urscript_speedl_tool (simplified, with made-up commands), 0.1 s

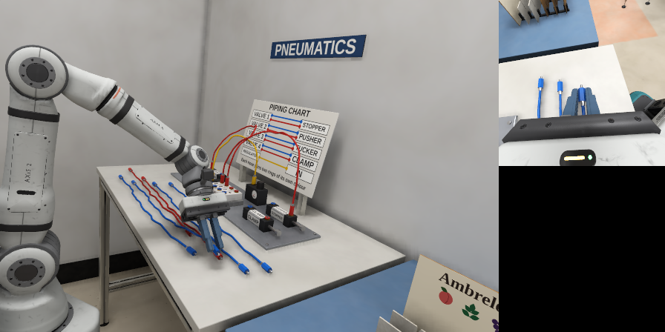R -40 362 676, 39 72 -57, -86 5 -52, 13. Base. Camera 1240, 3 24 97, 99 -11 0

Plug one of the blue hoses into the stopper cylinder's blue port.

speedl(in_tool([-0.015, -0.137, -0.145, -0.02, -0.73, 0.69]), a=5)
rq_move(254)
set_base([0.000, 0.000, 0.00])
